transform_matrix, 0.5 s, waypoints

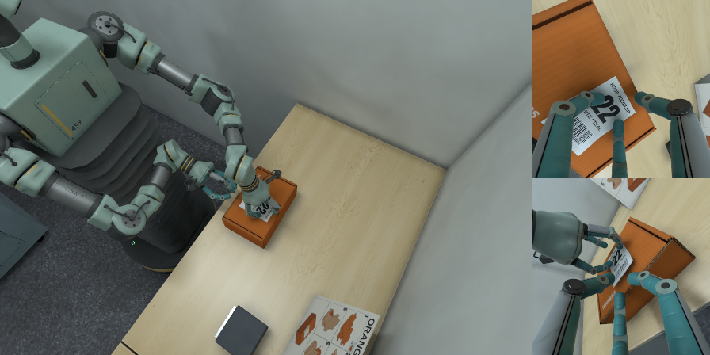R 483 80 129, 93 1 -37, -37 0 -93, 25, tips 0 -19 147, 17 9 147, -22 10 148. L 625 82 114, 34 0 -94, 94 0 34, 49, tips 0 30 146, 27 -20 147, -27 -20 147. Base. Camera 846 -259 1111, -25 40 -88, 88 46 -4
right matrix: 0.009 -0.374 0.927 0.483 -1.000 -0.003 0.008 0.080 0.000 -0.927 -0.374 0.129; gripper: 0.025; thumb: 0.000 -0.019 0.147; index: 0.017 0.009 0.147; middle: -0.022 0.010 0.148
left matrix: 0.000 0.941 0.339 0.625 1.000 -0.001 0.002 0.082 0.002 0.339 -0.941 0.114; gripper: 0.049; thumb: 0.000 0.030 0.146; index: 0.027 -0.020 0.147; middle: -0.027 -0.020 0.147
base: 0.000 0.000 0.000

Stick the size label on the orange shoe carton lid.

right matrix: 0.008 -0.372 0.928 0.461 -1.000 -0.003 0.007 0.079 0.000 -0.928 -0.372 0.137; gripper: 0.021; index: 0.016 0.009 0.147; middle: -0.016 0.010 0.146
left matrix: -0.002 0.939 0.343 0.626 1.000 0.001 0.004 0.083 0.003 0.343 -0.939 0.105; gripper: 0.048; thumb: 0.000 0.030 0.147; index: 0.028 -0.015 0.148; middle: -0.030 -0.015 0.149
base: 0.000 0.000 -0.001
